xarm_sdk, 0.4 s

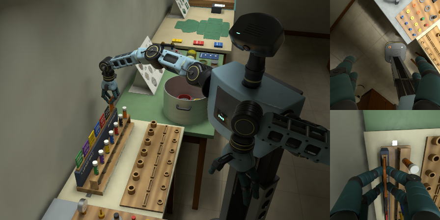R 233 -758 205, 0 1 -100, -65 76 1, 0, tips 19 -7 129, 19 6 131, -19 8 130, -19 -5 131. L 350 216 526, 0 0 -100, 0 -100 0, 112, tips 19 66 131, 19 -66 131, -19 -66 131, -19 66 131. Base. Camera 853 563 1189, -49 -64 -59, -81 59 2
right.set_servo_cartesian([232.6, -758.1, 204.8, 179.6, 0.5, -139.8])
right.set_gripper_position(0)
right.move_thumb(18.7, -6.8, 129.4)
right.move_index(18.6, 5.9, 130.7)
right.move_middle(-18.6, 7.6, 130.3)
right.move_ring(-18.6, -5.2, 130.7)
left.set_servo_cartesian([349.7, 215.9, 525.9, -180.0, 0.1, 0.1])
left.set_gripper_position(850)
left.move_thumb(18.6, 66.1, 131.0)
left.move_index(18.6, -66.1, 131.0)
left.move_middle(-18.6, -66.1, 131.0)
left.move_ring(-18.6, 66.1, 131.0)
base.move(0.0, 0.0, 0.0)

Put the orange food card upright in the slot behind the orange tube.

right.set_servo_cartesian([232.9, -758.2, 194.6, 179.6, 0.6, -140.1])
right.move_thumb(18.7, 23.4, 106.4)
right.move_index(18.6, -39.0, 83.8)
right.move_middle(-18.6, -37.2, 86.1)
right.move_ring(-18.6, 39.3, 83.4)
left.set_servo_cartesian([349.9, 216.2, 525.8, -179.9, 0.1, 0.1])
base.move(-0.1, -0.1, 0.0)
